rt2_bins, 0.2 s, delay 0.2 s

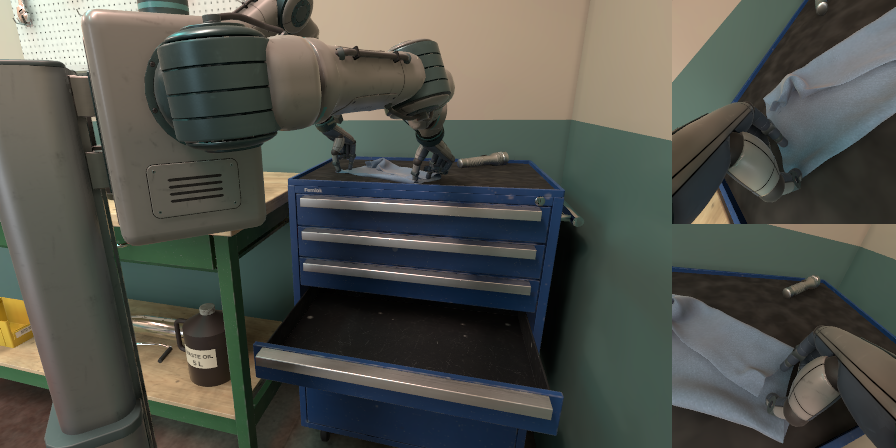R 666 223 404, -8 41 -91, 99 14 -2, 17, tips 15 22 122, 15 72 123, 6 37 87, -9 31 78, -18 32 70. L 563 472 404, -2 -2 -100, -95 -30 3, 16, tips 15 -23 122, 16 -72 123, 6 -36 87, -8 -31 78, -18 -32 70. Camera -15 -597 606, 43 85 -30, 89 -46 -2

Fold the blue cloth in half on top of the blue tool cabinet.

0 128 128 126 128 128 128 207 128 128 128 128 128 128 128 128 128 128 128 128 128 128 128 128 128 127 128 128 128 238 129 119 127 129 135 127 128 129 125 128 129 125 128 128 125
